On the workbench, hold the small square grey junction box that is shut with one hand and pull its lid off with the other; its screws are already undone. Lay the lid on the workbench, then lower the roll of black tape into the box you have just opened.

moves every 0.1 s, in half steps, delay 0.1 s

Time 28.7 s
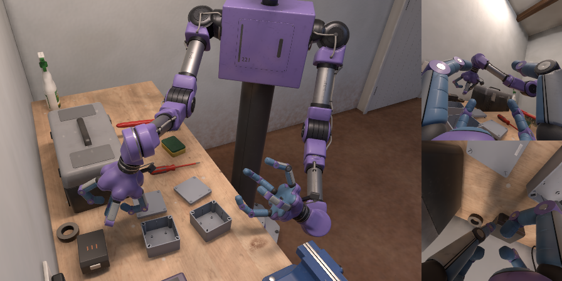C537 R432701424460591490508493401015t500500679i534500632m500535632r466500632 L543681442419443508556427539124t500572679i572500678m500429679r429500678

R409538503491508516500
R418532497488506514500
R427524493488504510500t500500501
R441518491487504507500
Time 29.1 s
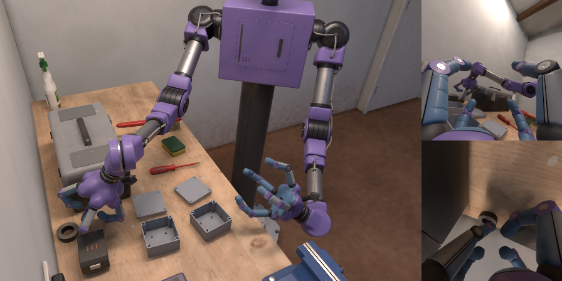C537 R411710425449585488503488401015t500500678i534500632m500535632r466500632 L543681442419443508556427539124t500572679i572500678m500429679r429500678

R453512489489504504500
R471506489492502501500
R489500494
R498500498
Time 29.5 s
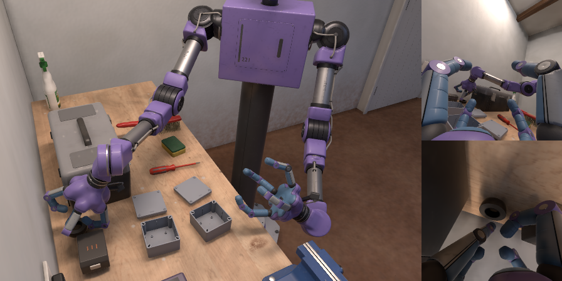C537 R402712423447583484501482402015t500500679i534500632m500535632r466500632 L543681442419443508556427539124t500572679i572500678m500429679r429500678

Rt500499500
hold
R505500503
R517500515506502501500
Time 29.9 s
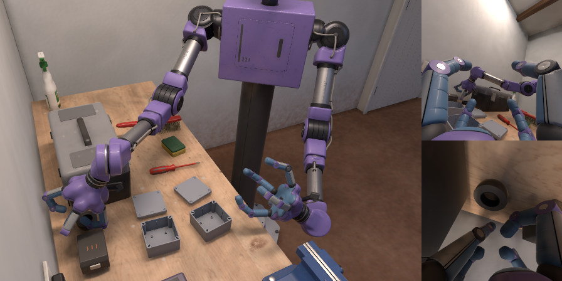C537 R402712423447583484501482402015t500500679i534500632m500535632r466500632 L543681442419442508556427539124t500572679i572500678m500429679r429500678

R532500529512504500500
R544498537516506499500t500501500
R547500542518506499500
R542500537516506497500
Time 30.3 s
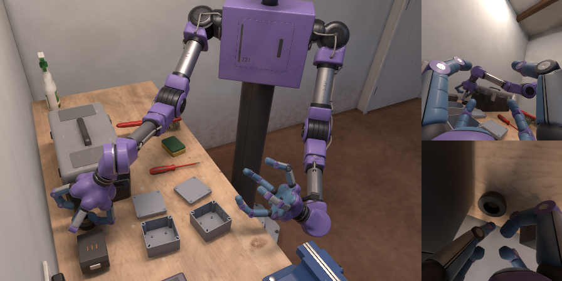C537 R409712429447584492498490401016t500500679i534500632m500535632r466500632 L543681442419442508556427539124t500572679i572500678m500429679r429500678

R532502529514506497500
R517500517t500499500
hold
Rt500500499
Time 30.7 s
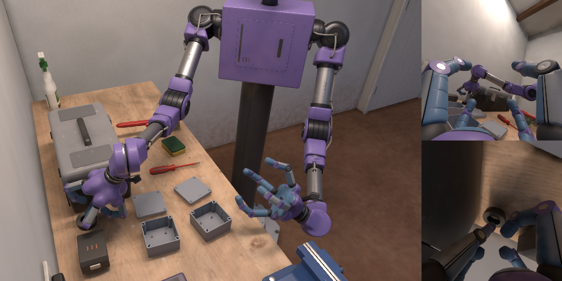C537 R415712435447585500496497400015t500500679i534500632m500535632r466500632 L543681442419442508556427539124t500572679i572500678m500429679r429500678

hold
hold
R495504497499502496500
R491510494496506489500t500500501
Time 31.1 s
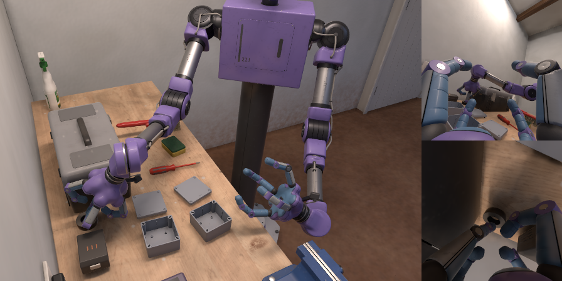C537 R415712435448585500495497400015t500500678i534500632m500535632r466500632 L543681442419442508556427539124t500572679i572500678m500429679r429500678

R484512491493510483500
R484514491491510483500
R486516492493508487500
R493522497
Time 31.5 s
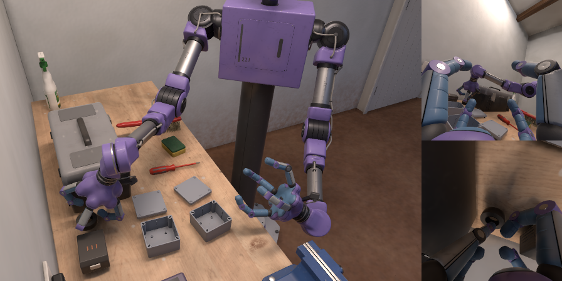C537 R413715433457590499488493401015t500500679i534500632m500535632r466500632 L543681442419443508556427539124t500572679i572500678m500429679r429500678

R498518498
R500516500
R504510501498500500500
R513502502496498501500
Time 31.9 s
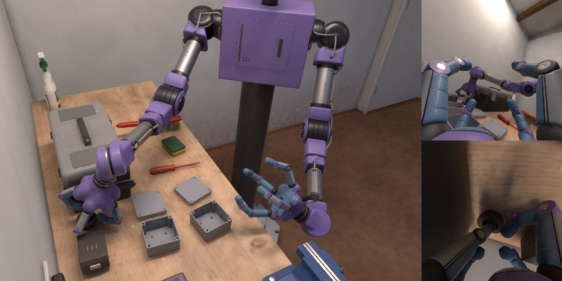C537 R412718432458591499487493401015t500500679i534500632m500535632r466500632 L543681442419442508556427539124t500572679i572500678m500429679r429500678

R523498502492498500500
R529500505490498500500
R536500505490498500500
R542500508488498500500
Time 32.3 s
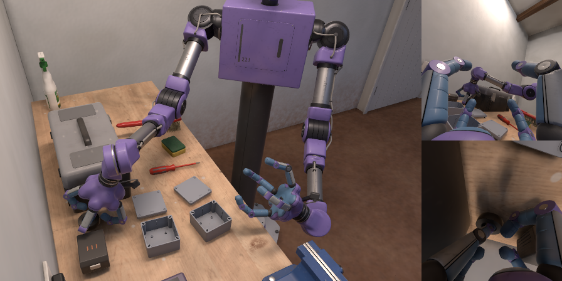C537 R417718433458591493489487402015t500500679i534500632m500535632r466500632 L543681442419443508556427539124t500572679i572500678m500429679r429500678

R547500509487500498500
R549502511489500496500
R549502509492502491500t500503498
R548502507495502485500
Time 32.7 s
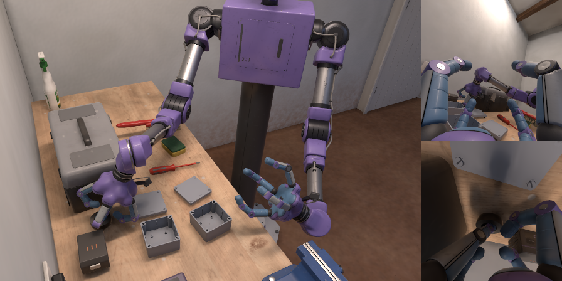C537 R427718435460590485489479403014t500501679i534500632m500535632r466500632 L543681442419442508556427539124t500572679i572500678m500429679r429500678

R544502504500500478500t500498500
R539502503505496471500
R531502500505494473500
R522500498504496479500t500498501
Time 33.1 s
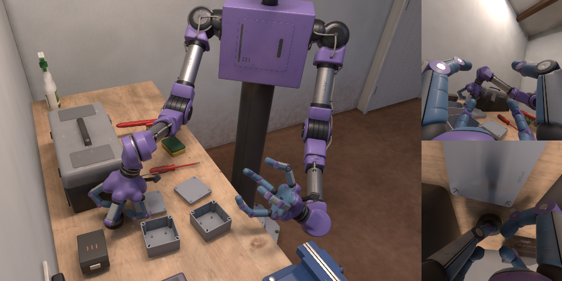C537 R437719435476596484486481403014t500501678i534500632m500535632r466500632 L543681442419443508556427539124t500572679i572500678m500429679r429500678

R512494498504498487500t500500501
R502486500t500500501
R496474501502498498500
R495458497502496500500
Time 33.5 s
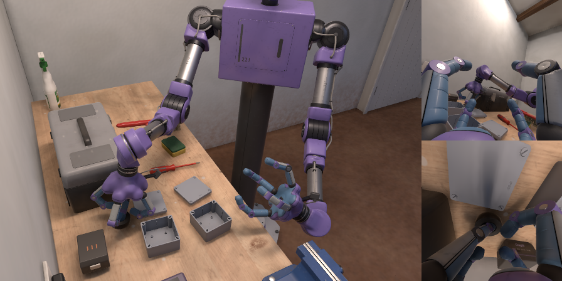C537 R439718435483597486486483402015t500500679i534500632m500535632r466500632 L543681442419442508556427539124t500572679i572500678m500429679r429500678

R500456490506490497500
R505468481511482494500
R505478475515476491500
R507478470517472491500
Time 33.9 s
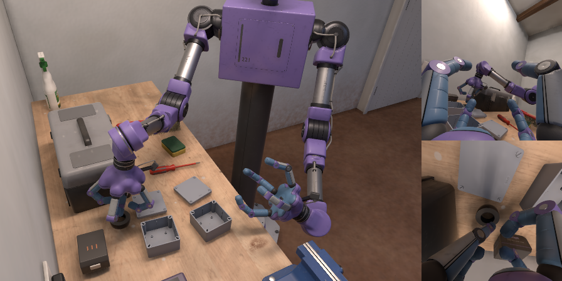C537 R439709433487599489496489401015t500500679i534500632m500535632r466500632 L543681442419442508556427539124t500572679i572500678m500429679r429500678

R509474470517470491500
R508474468517470491500
R507478472515474491500
R506482477513478491500
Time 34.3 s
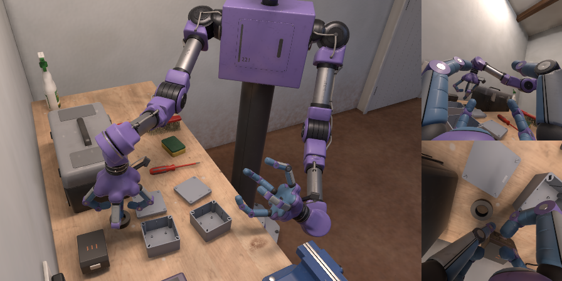C537 R441705427496600500517501401015t500500679i534500632m500535632r466500632 L543681442419442508556427539124t500572679i572500678m500429679r429500678

R505488485509484494500
hold
R500500498500498500500
hold
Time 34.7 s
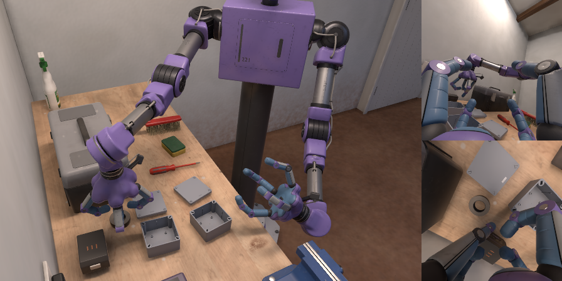C537 R442702424499600506526506404015t500500679i534500632m500535632r466500632 L543681442419442508556427539124t500572679i572500678m500429679r429500678

hold
hold
R500500500t500489504i505500511m500502509r495500512
Rt500460511i532500537m500518532r468500537
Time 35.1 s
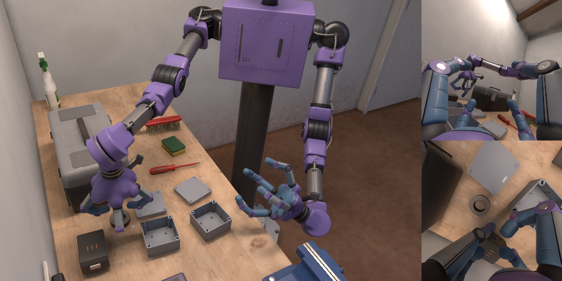C537 R442702424499600505526505404016t500500679i534500633m500535633r465500632 L543681442419442508556427539124t500572679i572500678m500429679r429500678

Rt500422508i577500540m500549545r427500542
Rt500412497i594500516m500562534r402500513
Rt500441491i574500490m500554513r429500493
Rt500474493i539500482r465500485
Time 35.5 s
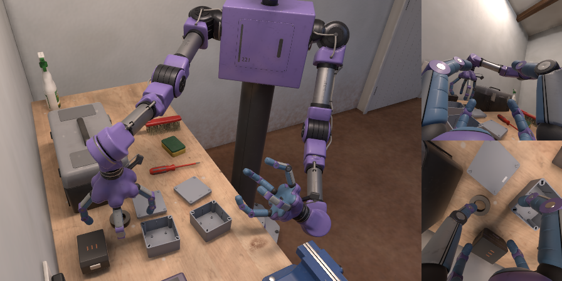C537 R442702424499600505526505404158t500412687i620500673m500589680r379500673 L543681442419442508556427539124t500572679i572500678m500429679r429500678

Rt500486494m500513498r488500492
Rt500490496i507500495r491500493
hold
Rm500501500
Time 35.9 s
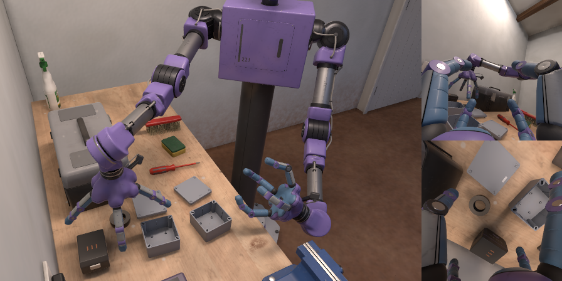C537 R442702424499600505526505404196t500392679i645500658m500609679r357500660 L543681442419442508556427539124t500572679i572500678m500429679r429500678

Rt500504500m500496500
R498502502t500514500m500487500
R498504502
R498508502t500510500m500489500
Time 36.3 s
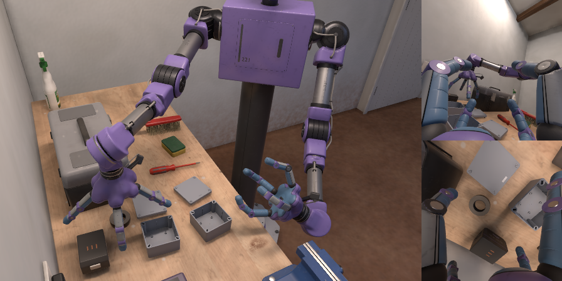C537 R442702424499600505526505404188t500396679i644500659m500604679r355500658 L543681442419442508556427539124t500572679i572500678m500429679r429500678

R498508502t500506500m500488500
R497510505t500505500m500488500
R497508505t500505500m500488500
R497508505502500500500t500507500m500488500
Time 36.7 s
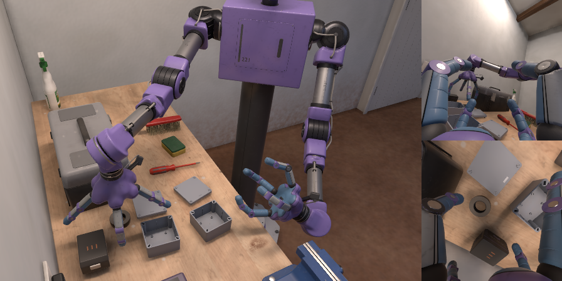C537 R441704425499600505526505404158t500409679i644500659m500586679r355500658 L543681442419442508556427539124t500572679i572500678m500429679r429500678

R497508505t500508500m500488500
R497510505t500508500m500488500
R497512507500502502500t500508500m500488500
R497512507t500508500m500488500
